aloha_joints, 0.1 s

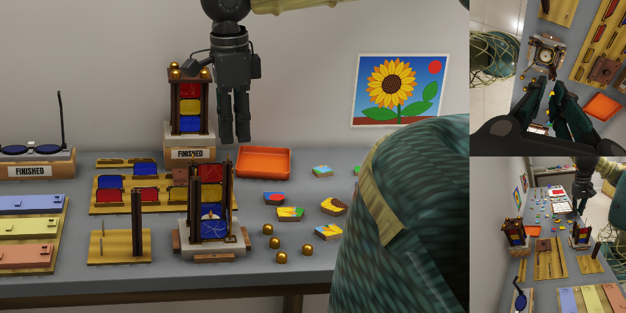R joints 122 9 80 101 120 86 -2, 576 186 1011, 0 -9 -100, 100 -3 0, 17. Torso joints 481. Base. Camera -481 383 1426, 90 -17 -40, -17 -98 3
[2.134, 0.159, 1.395, 1.759, 2.102, 1.494, -0.030, 0.15, 0.481, 0.000, 0.000, 0.000]

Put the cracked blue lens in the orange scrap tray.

[2.156, 0.138, 1.412, 1.814, 2.132, 1.484, 0.039, 0.15, 0.481, 0.000, 0.000, 0.000]
